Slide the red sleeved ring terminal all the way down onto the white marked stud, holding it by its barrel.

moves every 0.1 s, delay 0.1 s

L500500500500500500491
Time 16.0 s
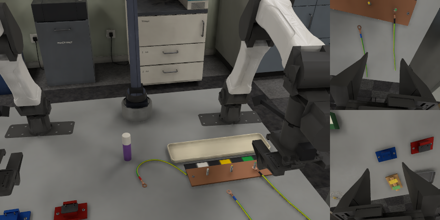C533 R418625367500600503599500512075 L565626386499600503599501512075

L498501499500503500500
L494502498501507501488
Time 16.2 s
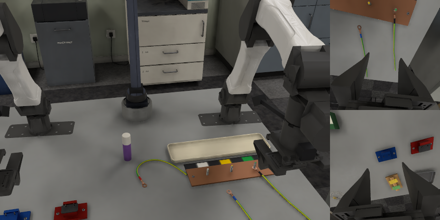C533 R418625367500600503599500512075 L565626386499600503599501511066

L488503498501514501500
L482504496501521502490
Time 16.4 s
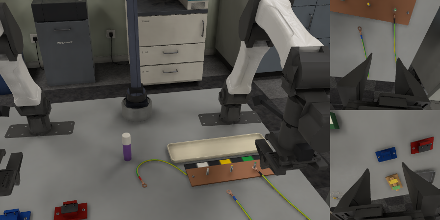C533 R418625367500600503599500512075 L563627385499600503600501506057

L476504496501528502500
L472506496501533502491
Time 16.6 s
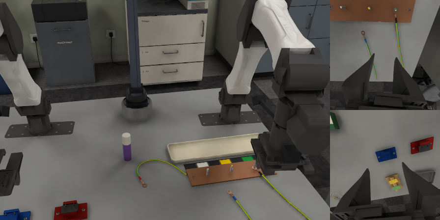C533 R418625367500600503599500512075 L560627385498600504599502490047

L470505496501535502500
L470505497501535503490
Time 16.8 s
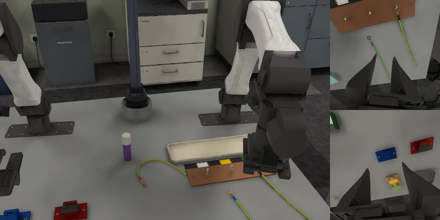C533 R418625367500600503599500512075 L554628384498600505594504466038

L470505496501536503500
L469505497501536503500
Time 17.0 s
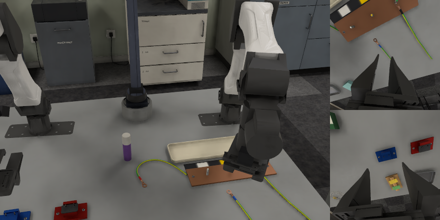C533 R418625367500600503599500512075 L548629384497600506583506445028

L468506498501536502500
L467505500502536502500
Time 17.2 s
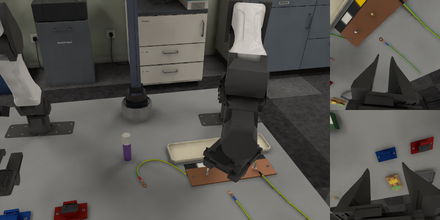C533 R418625367500600503599500512075 L542630383498600507567507426028

L465505501502535503500
L464505501502535503500
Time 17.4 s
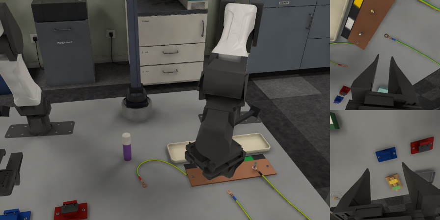C533 R418625367500600503599500512075 L536631383498600509547509412028

L462505502502536503500
L462506502501536503500
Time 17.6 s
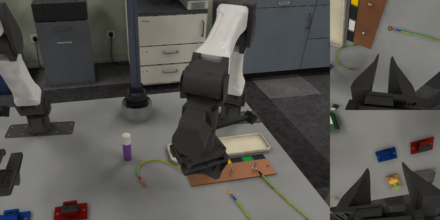C533 R418625367500600503599500512075 L529631384499599511524511403028

L461506504502536504500
L460506507502536504500
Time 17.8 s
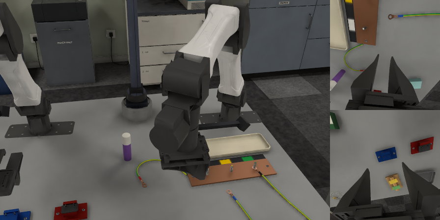C533 R418625367500600503599500512075 L521633384499599511499511401028

L459507510502535503500
L459507512502535503500
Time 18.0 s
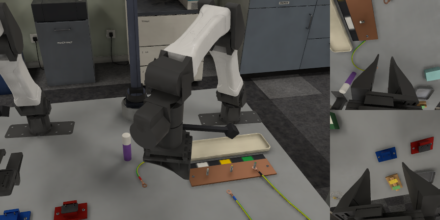C533 R418625367500600503599500512075 L514633386500599513474512404028

L458508515503535503500
L457507517503535504500
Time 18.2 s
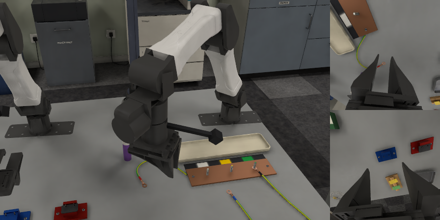C533 R418625367500600503599500512075 L506635388501599514452513413028

L459506518502534504500
L463505518502531503500
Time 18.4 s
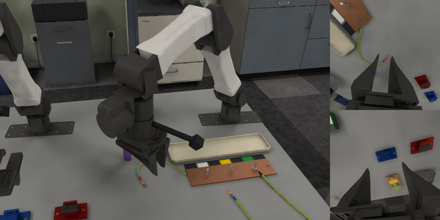C533 R418625367500600503599500512075 L497636392502599515433513427028

L471504516502524502500
L480504512502517502500
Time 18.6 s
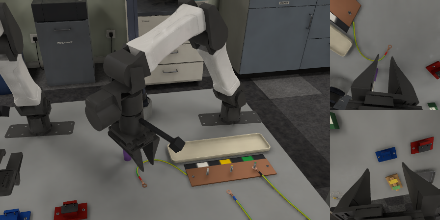C533 R418625367500600503599500512075 L491637395503599516419512443028

L489502507501510501500
L495502504
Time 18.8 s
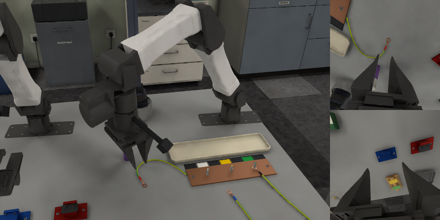C533 R418625367500600503599500512075 L487637397504599516413511451028

hold
hold
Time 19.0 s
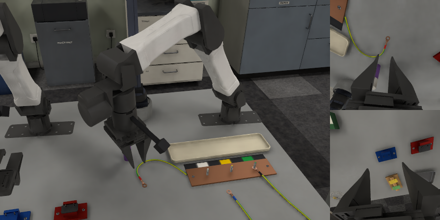C533 R418625367500600503599500512075 L487637397504599516413511452028

L499503501
L502509500502501499500
L505516500504502498500
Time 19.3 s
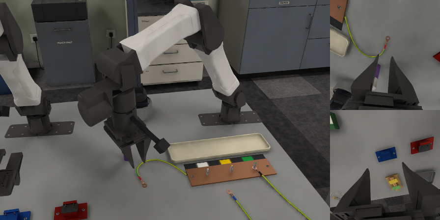C533 R418625367500600503599500512075 L487637397504599516413511452028

L506523501506504497500
L506525500506504497500
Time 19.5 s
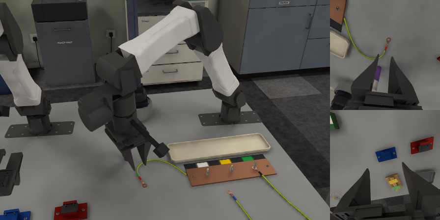C533 R418625367500600503599500512075 L488640397505598519412513454028

L504523499504503498500
L502518499
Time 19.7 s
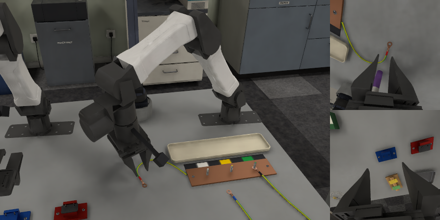C533 R418625367500600503599500512075 L489645397508597522411517457028

L500513500
L500510500501500500500
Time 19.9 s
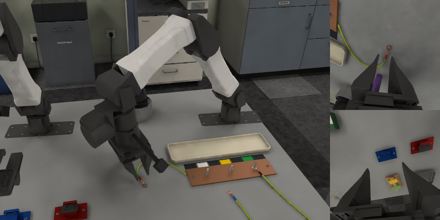C533 R418625367500600503599500512075 L489648397509597522411517458028

L500507499
L500505500
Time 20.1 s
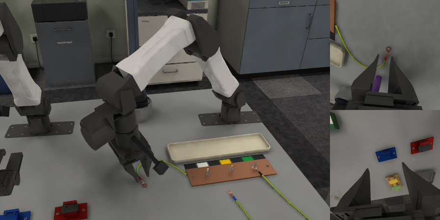C533 R418625367500600503599500512075 L489649397509597523411518458028

hold
hold
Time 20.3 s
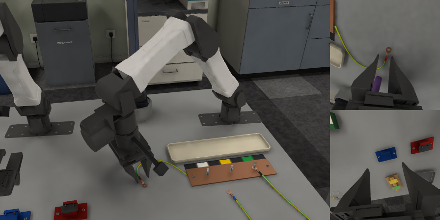C533 R418625367500600503599500512075 L489649397509597523411518458028

L499504500500500500494
L499504499500500500487
L501505499
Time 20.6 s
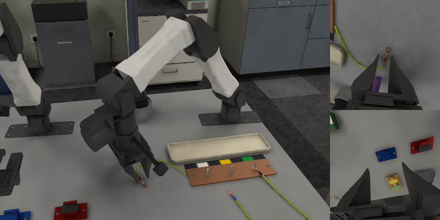C533 R418625367500600503599500512075 L489649397509597522411518458017

L499506500501500500486
hold
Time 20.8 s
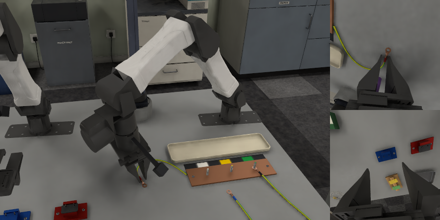C533 R418625367500600503599500512075 L489650397509597523411518458005

L500505500500500500500
hold
L500505500
hold
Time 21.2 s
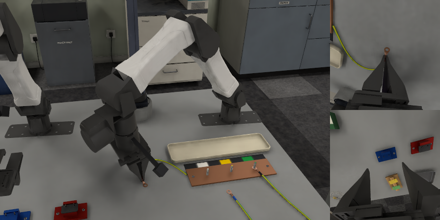C533 R418625367500600503599500512075 L489650397509597523411518458003

hold
L501498498
L501491497499498500500
L500489493499493501500
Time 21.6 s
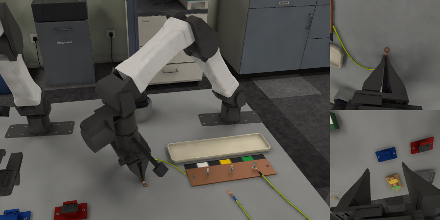C533 R418625367500600503599500512075 L489649397509597523411518458003

L500489487498487501500
L499489478497479501500
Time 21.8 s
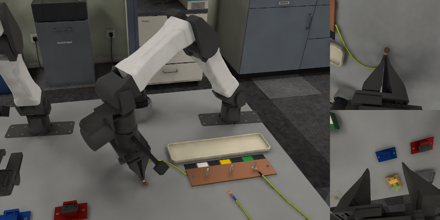C533 R418625367500600503599500512075 L489648396508597523412518455003

L499491472496473501500
L502495471496471502500
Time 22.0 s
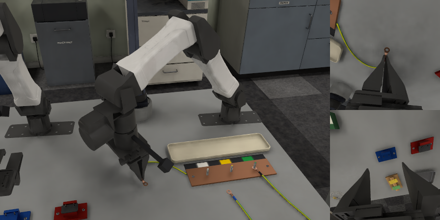C533 R418625367500600503599500512075 L489645392504598521419516443004

L506498473498469502500
L510498474499468502500
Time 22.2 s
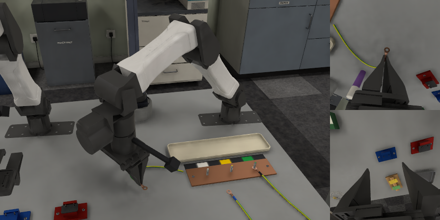C533 R418625367500600503599500512075 L489644386499598518431512428004

L514498474499468502500
L518497477500468502500
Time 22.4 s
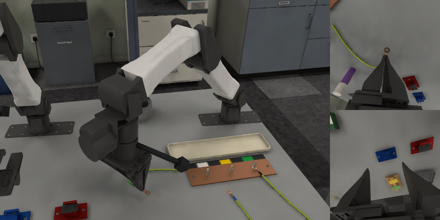C533 R418625367500600503599500512075 L490643381494598517449511415004

L521497482502468502500
L523498486503469501500
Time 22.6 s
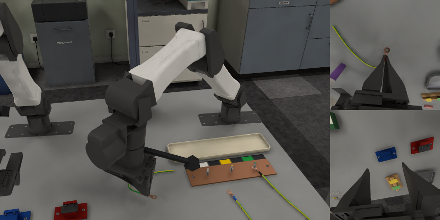C533 R418625367500600503599500512075 L494642377489598515468510406004

L526498490504469500500
L529496495505470499500
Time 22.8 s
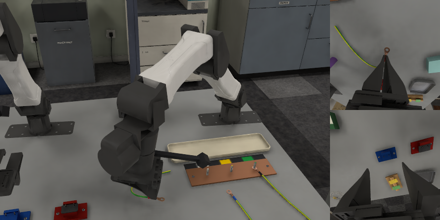C533 R418625367500600503599500512075 L499642374485598514489512401004

L531494500505470499500
L532493505504472499500
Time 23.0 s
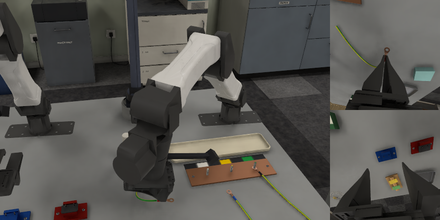C533 R418625367500600503599500512075 L504641373483598513510515402004

L532493509503473499500
L531493513502474500500
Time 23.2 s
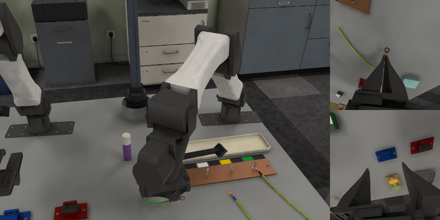C533 R418625367500600503599500512075 L511641373482597513530518406004

L530493519501475500500
L528494526500477500500
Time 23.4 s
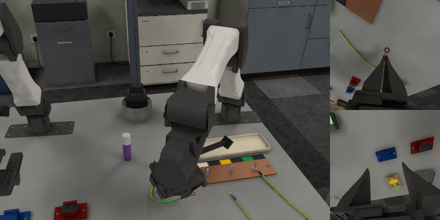C533 R418625367500600503599500512075 L517640376480597511546520413004

L524495529500480500500
L518497524500485500500
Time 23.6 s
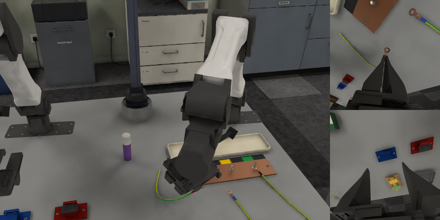C533 R418625367500600503599500512075 L523639380479597508559519422004

L512498516500490500500
L507499509
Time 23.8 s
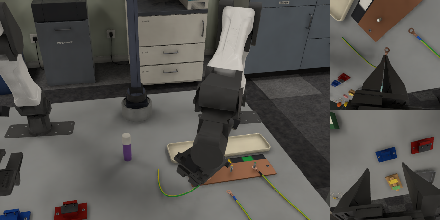C533 R418625367500600503599500512075 L527639385478597506568519429004

hold
hold
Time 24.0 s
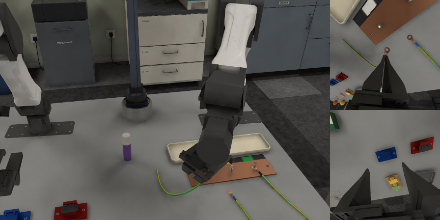C533 R418625367500600503599500512075 L528639387478597505570520432004

hold
L500499505500505500500
L499499509500512499500
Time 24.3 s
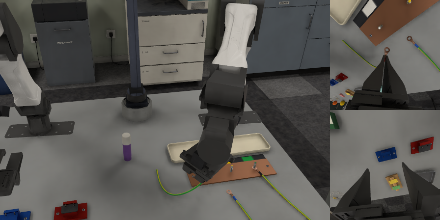C533 R418625367500600503599500512075 L528639388478597506570520432004

L500501513499521499500
L498502516499527499500
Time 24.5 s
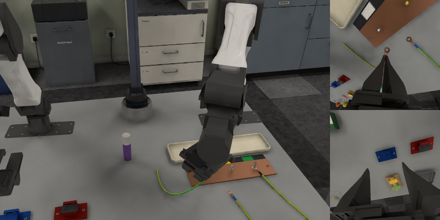C533 R418625367500600503599500512075 L528639389479598508565520427004

L498503518500531499500
L498503518500532500500
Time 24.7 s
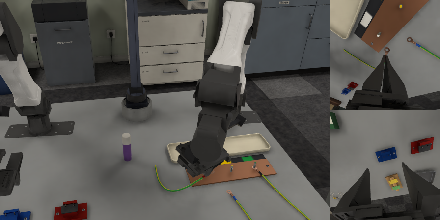C533 R418625367500600503599500512075 L528640392481598510551519416004

L498503519501531501500
L498502519501529501500
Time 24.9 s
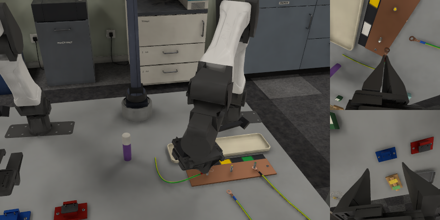C533 R418625367500600503599500512075 L527640395484598514532519407004

L499502516501525500500
L499501512501518500500
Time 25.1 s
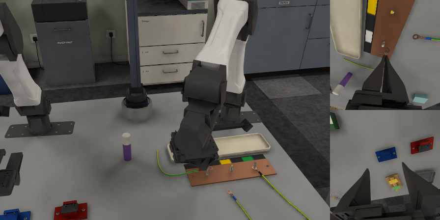C533 R418625367500600503599500512075 L527641399487597518512520403004

L499501507500509500500
L500500503
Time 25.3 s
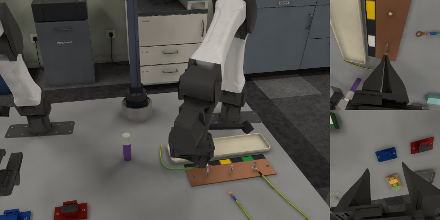C533 R418625367500600503599500512075 L527642401489597520499520402004

L501499502500501500500
hold
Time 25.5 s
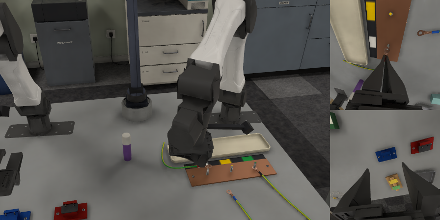C533 R418625367500600503599500512075 L526642402489597520497520402004

L499499501
L499499501499501500500
hold
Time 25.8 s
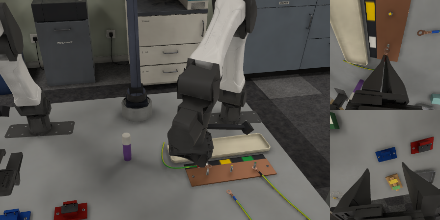C533 R418625367500600503599500512075 L526642402489597520497520402004

hold
L499502500501500500500
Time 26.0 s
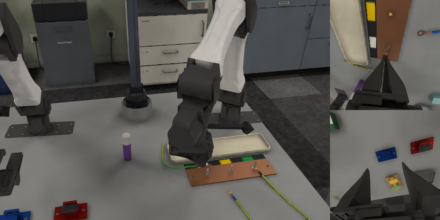C533 R418625367500600503599500512075 L526642402489597520497520402004

L497505500501500501500
L495506500
